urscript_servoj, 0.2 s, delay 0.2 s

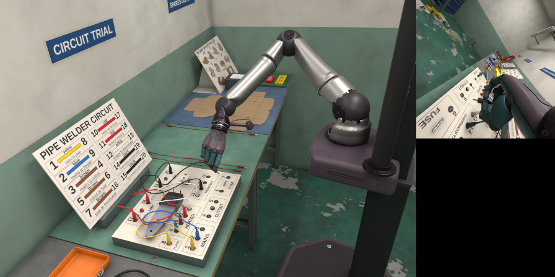R joints 31 64 65 106 2 31 -110, 439 279 919, 15 36 -92, -40 87 28, 0, tips 17 34 107, 21 54 108, 6 45 63, -10 42 56, -22 42 51. Torso joints 684. Base. Camera -59 1083 1591, 46 -73 -50, -86 -50 -7
servoj([0.5416, 1.1120, 1.1288, 1.8484, 0.0397, 0.5336, -1.9123])
rq_move(255)
set_thumb([0.017, 0.034, 0.107])
set_index([0.021, 0.054, 0.108])
set_middle([0.006, 0.045, 0.063])
set_ring([-0.010, 0.042, 0.056])
set_little([-0.022, 0.042, 0.051])
set_torso([0.684])
set_base([0.000, 0.000, 0.0000])

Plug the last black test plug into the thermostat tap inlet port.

servoj([0.6870, 1.3597, 1.2376, 1.8217, -0.0834, 0.5280, -2.2446])
set_thumb([0.018, 0.044, 0.102])
set_index([0.021, 0.046, 0.104])
set_middle([0.006, 0.044, 0.063])
set_ring([-0.011, 0.043, 0.055])
set_base([0.000, 0.000, -0.0001])
